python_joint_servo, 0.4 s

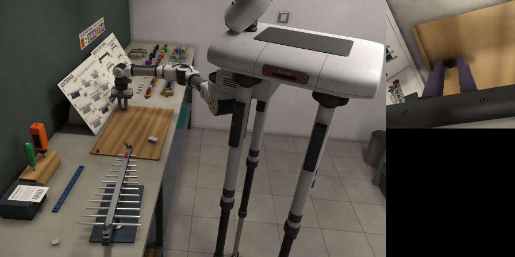R joints 42 86 -94 57 89 -84 -97, 888 -149 24, 1 1 -100, -92 -38 -1, 21. Torso joints 681. Base. Camera -182 1115 917, 38 -76 -53, -88 -47 4
arm.servo_j([0.725, 1.500, -1.644, 0.993, 1.555, -1.464, -1.690])
arm.gripper.move(0.021)
torso.move(0.681)
base.move(0.000, 0.000, 0.000)

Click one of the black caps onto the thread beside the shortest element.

arm.servo_j([0.727, 1.500, -1.644, 0.994, 1.555, -1.464, -1.690])
arm.gripper.move(0.000)
